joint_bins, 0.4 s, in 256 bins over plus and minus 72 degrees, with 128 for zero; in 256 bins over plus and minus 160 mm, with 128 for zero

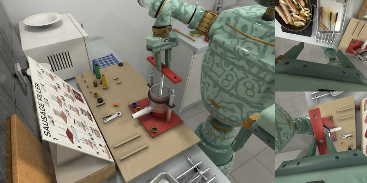R joints 119 43 -93 116 -95 100 -48, 376 -126 336, 0 21 -98, 100 1 1, 32. L joints 136 46 -115 81 162 -127 77, 477 324 412, 0 0 -100, 0 -100 0, 110. Torso joints 418. Base. Camera 741 336 730, -35 -65 -67, -88 48 -1

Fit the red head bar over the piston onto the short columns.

126 130 128 131 127 126 128 0 128 128 128 128 128 128 128 255 128 128 128 128
